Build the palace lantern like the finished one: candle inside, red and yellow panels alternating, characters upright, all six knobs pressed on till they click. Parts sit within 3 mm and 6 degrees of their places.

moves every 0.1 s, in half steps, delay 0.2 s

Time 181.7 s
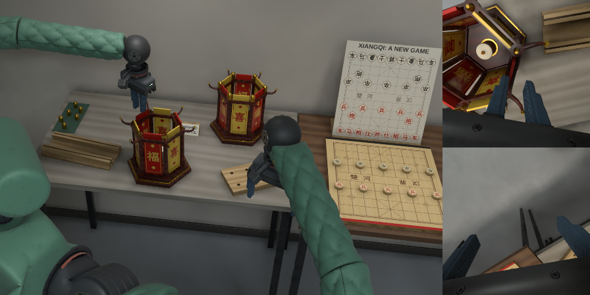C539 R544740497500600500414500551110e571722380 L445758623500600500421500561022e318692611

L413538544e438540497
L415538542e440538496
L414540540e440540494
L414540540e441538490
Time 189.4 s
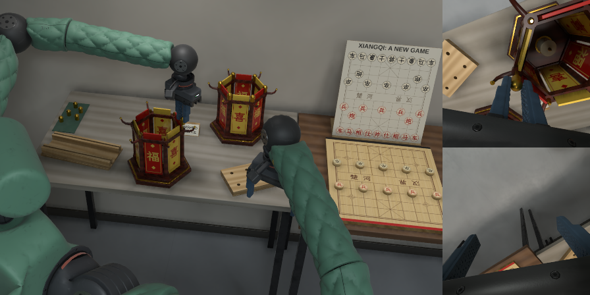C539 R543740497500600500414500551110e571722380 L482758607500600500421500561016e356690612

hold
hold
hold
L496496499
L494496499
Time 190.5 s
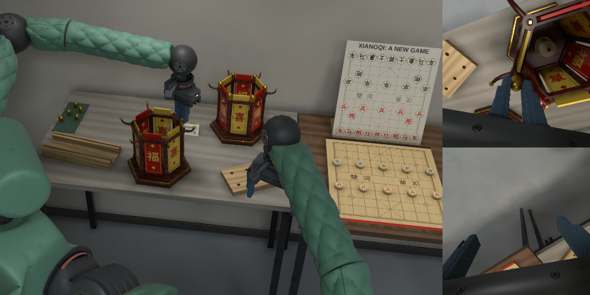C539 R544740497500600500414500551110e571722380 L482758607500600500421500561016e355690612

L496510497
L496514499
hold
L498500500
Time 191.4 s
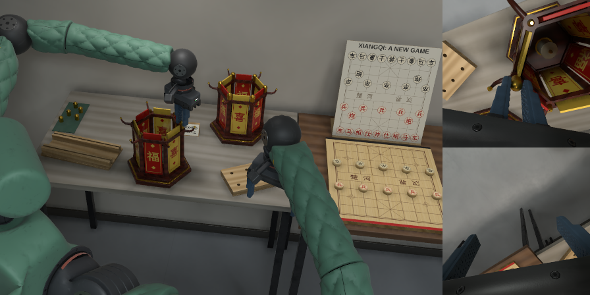C539 R544740497500600500414500551110e571722380 L481761607500600500421500561016e355692613

hold
L498494500
L495486503
L491478505500500498500
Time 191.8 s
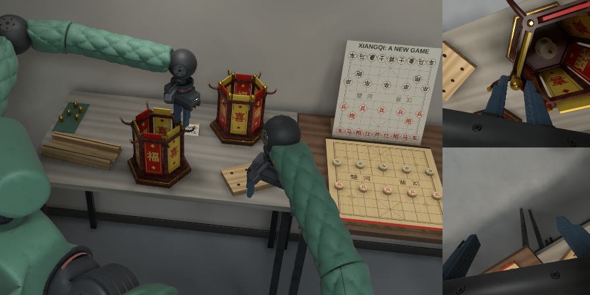C539 R544740497500600500414500551110e571722380 L481762607499600500421500561024e355692613

hold
L496492499
L498496498500500500476
hold
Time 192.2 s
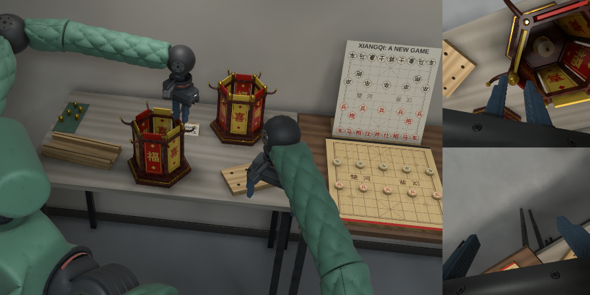C539 R543740497500600500414500551110e571722380 L480759608500600500421500561024e354691613

L498498500
hold
L496498499
L496504499
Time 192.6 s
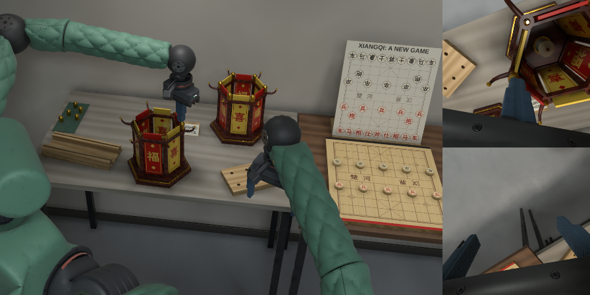C539 R544740497500600500414500551110e571722380 L481759608500600500421500561000e354691613

L498510500
hold
hold
L496510499
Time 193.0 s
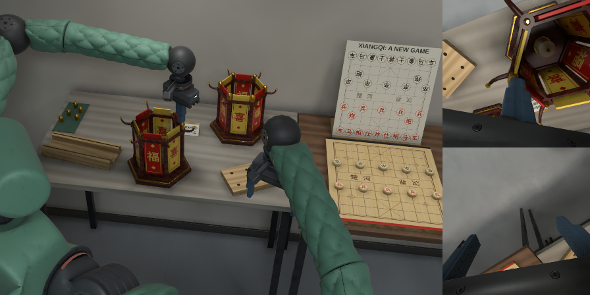C539 R544740497500600500414500551110e571722380 L481760608500600500421500561000e354692613

L496516499
L496522499
L498526500e516510503
L498528500
hold
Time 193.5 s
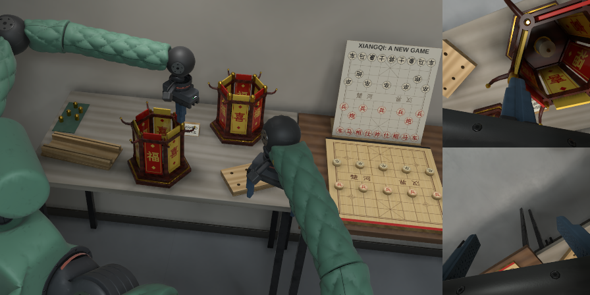C539 R543740497500600500414500551110e571722380 L481760608501600500421500561000e354692613

L496526501
hold
hold
L494506499
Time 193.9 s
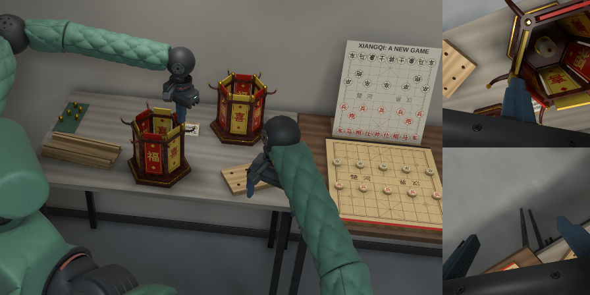C539 R544740497500600500414500551110e571722380 L481760608501600500421501561000e354692613

L492482501500500502530
L482444509
L467414516e478470488
L440438530e456482494
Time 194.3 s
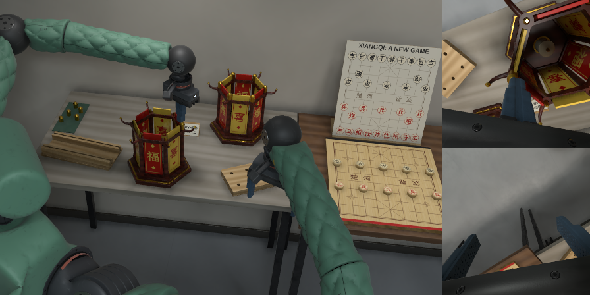C539 R544741497500600499414500551110e571722380 L480758609500600500421500561002e354692613

L417478546e436510507
L409514557e429528514
L412528560e433532513
L413534558e433536511
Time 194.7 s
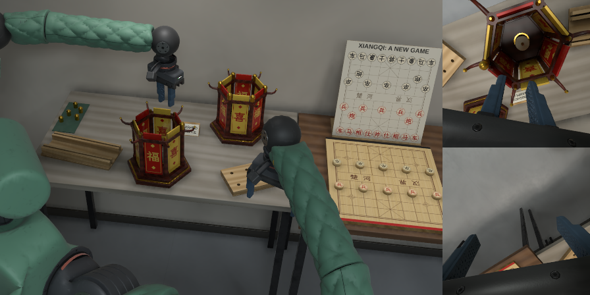C539 R543740496500600500414500551110e571722380 L466748617501600500421500561030e341688612

L413532554e434536507
L409530553e432536504
L409532553e435536503
L411534555e439536501
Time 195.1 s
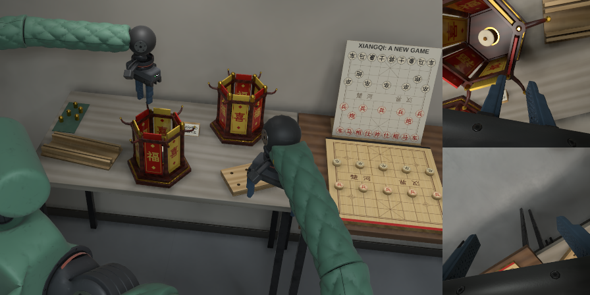C539 R544740497500600500414500551110e571722380 L447756630500600500421500561030e323695613

L413534556e441536498
L411534557e442536496
L411532555e444536494
L413530554e446534493
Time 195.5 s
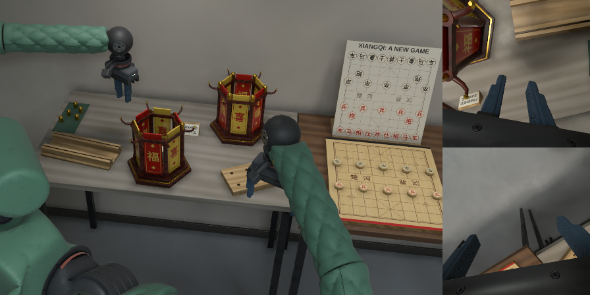C539 R544740497500600500414500551110e571722380 L428764642500600500421500561030e307702612

L413532554e449534491
L413532556e453536492
L411532557e453536490
L411532555e457532488
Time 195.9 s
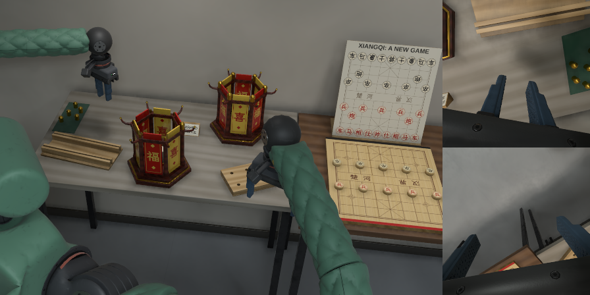C539 R544740497500600500414500551110e571722380 L409771655500600500421500561030e292710610

L414534552e461532489
L418544551e469534492
L427554546e475530494
L441574536e484534499
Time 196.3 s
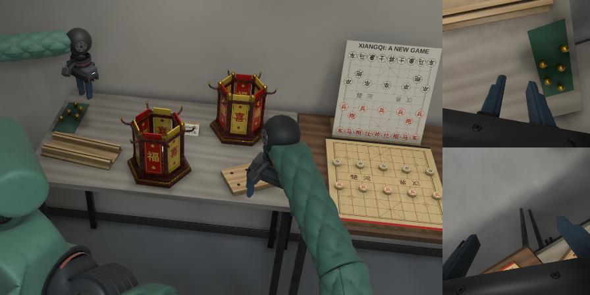C539 R543740497500600500414500551110e571722380 L390779667500600500421501561030e280717606

L457584525e491534503
L478570512e503524507
L493546503
L500522498
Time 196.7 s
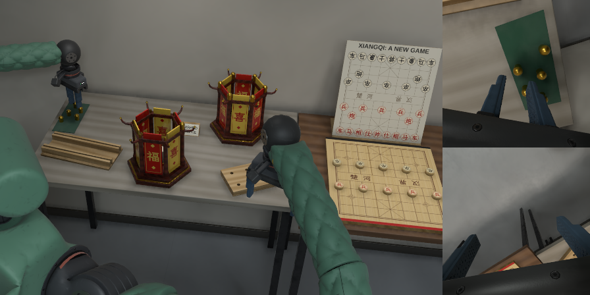C539 R543740497500600500414500551110e571722380 L379796675500600499421501561030e274724605

L500508498
L498500498
hold
hold
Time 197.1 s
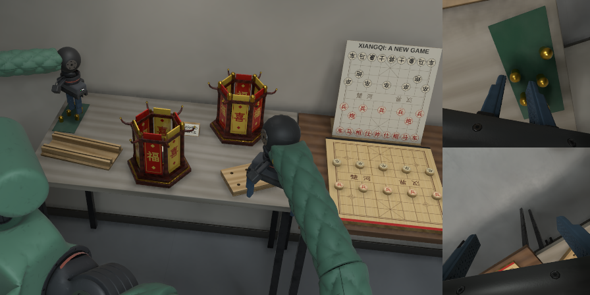C539 R543740497500600500414500551110e571722380 L378801675500600500421500561030e274727605

hold
hold
L500496498
L502496498
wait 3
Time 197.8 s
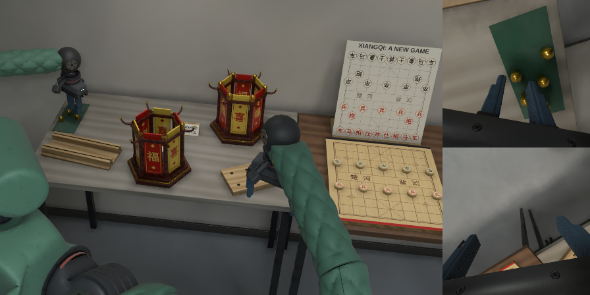C539 R543740497500600500414500551110e571722380 L379801675500600500421500561030e274727605

L500508498
L500520498
L498526498
L498522498
L498514498
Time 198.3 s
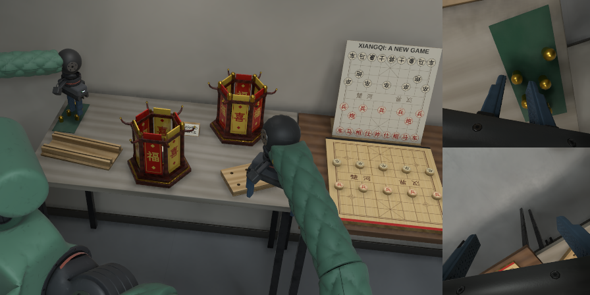C539 R543740497500600500414500551110e571722380 L379804675500600500421500561030e275728605

hold
hold
L498496500500500500470
hold
